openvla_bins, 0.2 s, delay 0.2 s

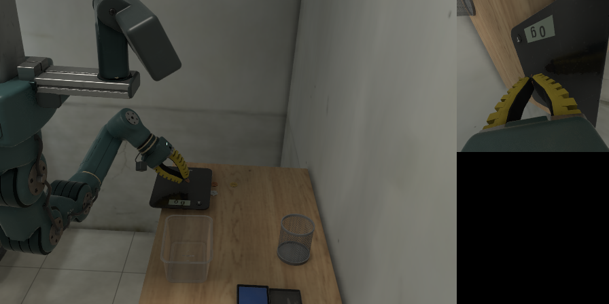R -129 74 1332, 67 66 35, -74 58 34, 0. Base. Camera 775, 5 -87 -49

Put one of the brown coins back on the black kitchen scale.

130 130 136 128 124 135 0 128 128 128
